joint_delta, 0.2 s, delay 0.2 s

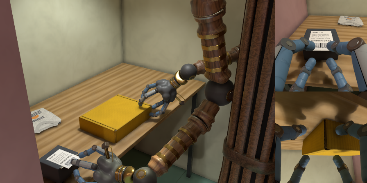R joints 80 36 -142 106 -8 -40 0, 506 -9 64, 58 41 -71, 1 86 51, 94, tips 0 -57 179, 56 0 179, 0 57 179, -56 0 179. L joints 72 -22 9 86 96 -65 20, 351 538 79, 95 26 -15, 29 -65 70, 43, tips 0 31 179, 31 0 179, 0 -31 179, -31 0 179. Torso joints 596. Base. Camera -461 1039 829, 64 -64 -43, -71 -70 -1

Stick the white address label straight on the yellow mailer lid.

R500500500500500500500501t500500500i500500500m500500500r501500500 L497513477491501527501501t500500500i500500500m500500500r499500501 B500500500
